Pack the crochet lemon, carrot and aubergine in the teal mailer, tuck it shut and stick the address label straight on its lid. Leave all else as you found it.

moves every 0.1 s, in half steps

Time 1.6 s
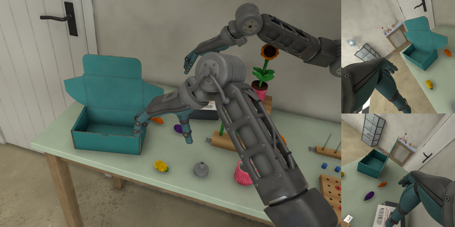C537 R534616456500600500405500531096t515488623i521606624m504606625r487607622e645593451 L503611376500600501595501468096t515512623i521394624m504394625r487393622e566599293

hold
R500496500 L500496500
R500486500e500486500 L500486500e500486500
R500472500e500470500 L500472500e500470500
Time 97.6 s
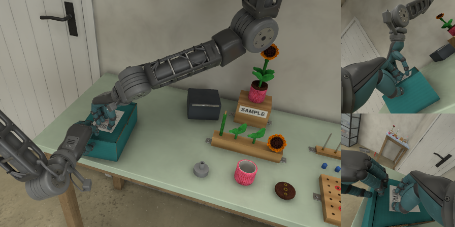C537 R455645421494600503419493559027t516527624i521569625m504569625r487570622e560567434 L451647406514567573487574435019t515471624i521437626m504436625r487436622e396557365

R502508487t504493502 Lt499498500
hold
R502510497t503493501
R504506498t502488501i500506500m500506500r500505500 L500498500t500504500i500494500m500494501r500494500
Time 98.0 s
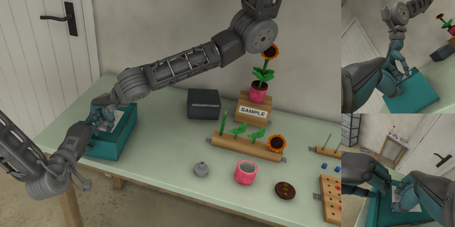C537 R455645420494600503419493559029t516525625i521569625m504569625r487570622e560568433 L452647406514567573487574435019t515470625i521437626m504436625r487436622e396557365

R506482502t502482500i500511500m500510500r500510500 L498486489t500517500i500484500m500484501r501489500
R510452510t501481499 L496474478t500519499m500485500r501488500
R515436530t498494499 L496460468t500513499r500489500
R525438547t497503499e540484540 L494450471t500504499
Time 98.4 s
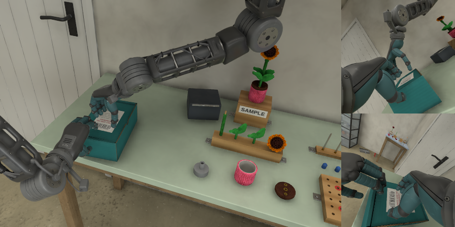C537 R456638421494600503419494559056t518508625i521579625m504578625r487579622e564567436 L451643403514567573486574434048t515486624i521422626m504422626r488425622e391553363

R530442558t497507500e543480547 L494446474t500499500
R532442562e544478545 L494446474
R533444560e545476544 L497450473
R533444560 L498458479
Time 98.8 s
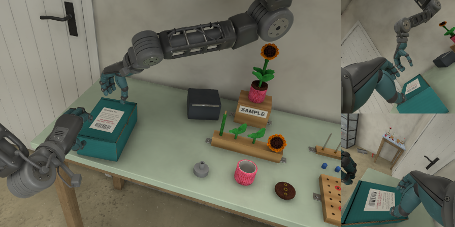C537 R464624435494600503419493559050t515514624i521580625m504579625r487580622e574562446 L450630396514567573486574434051t515486624i521421626m504420625r487420622e384547360

R532444562 L498476489
R531448556
R519468535
R506490512
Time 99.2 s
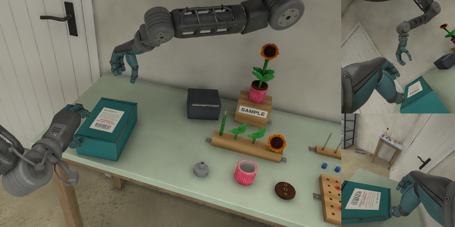C537 R470614446494600503419493559050t515514624i521580625m504579625r487580622e582557452 L450627395514567573487574435051t515486624i521421626m504420625r487420622e382545359

hold
R500500500
hold
hold
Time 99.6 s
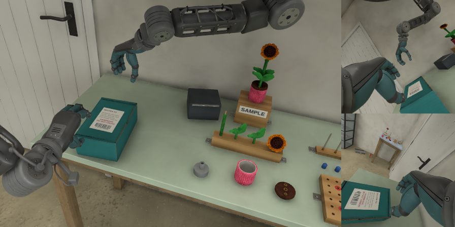C537 R470614446494600503419493559050t515514624i521580625m504579625r487580622e582557453 L449627395514567573487575435051t515486624i521421626m504420625r487420622e382545359

hold
hold
hold
hold
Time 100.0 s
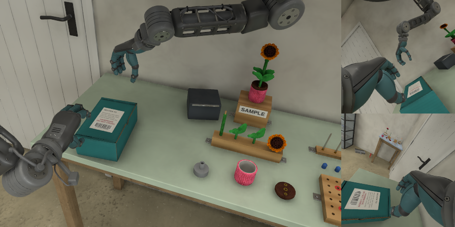C537 R470614446494600503420493559050t515514624i521580625m504579625r487580622e582557453 L449627395514567573487575435051t515486624i521421626m504420625r487420622e382545359

hold
hold
hold
hold
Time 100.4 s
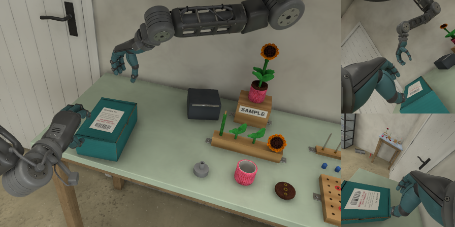C537 R470614446494600503420493559050t515514624i521580625m504579625r487580622e582557453 L449627395514567573487575435051t515486624i521421626m504420625r487420622e382545359

done
